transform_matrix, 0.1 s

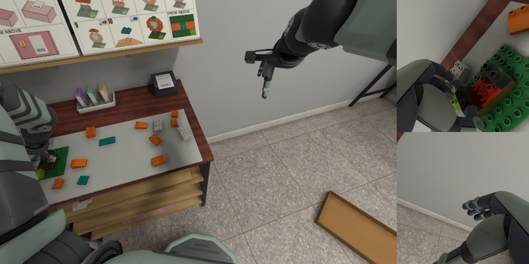R 550 -115 1104, 0 0 -100, 100 0 0, 81, tips 13 -10 103, 18 89 104, 3 90 105, -11 90 102. L 326 600 847, 0 -1 -100, 44 -90 1, 16, tips 14 -19 91, 14 -58 92, 5 -38 53, -9 -36 47. Base. Camera 128 12 1398, 60 8 -79, 14 -99 0
right matrix: 0.000 1.000 -0.002 0.550 1.000 0.000 -0.001 -0.115 -0.001 -0.002 -1.000 1.104; gripper: 0.081; thumb: 0.013 -0.010 0.103; index: 0.018 0.089 0.104; middle: 0.003 0.090 0.105; ring: -0.011 0.090 0.102
left matrix: 0.898 0.439 -0.001 0.326 0.439 -0.898 -0.010 0.600 -0.005 0.008 -1.000 0.847; gripper: 0.016; thumb: 0.014 -0.019 0.091; index: 0.014 -0.058 0.092; middle: 0.005 -0.038 0.053; ring: -0.009 -0.036 0.047
base: 0.000 0.000 0.000

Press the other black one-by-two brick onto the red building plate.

right matrix: 0.000 1.000 -0.002 0.550 1.000 0.000 -0.002 -0.115 -0.002 -0.002 -1.000 1.104
left matrix: 0.898 0.439 -0.001 0.327 0.439 -0.898 -0.009 0.600 -0.005 0.008 -1.000 0.843; gripper: 0.001; thumb: 0.015 -0.031 0.086; index: 0.016 -0.045 0.086; middle: 0.005 -0.037 0.053
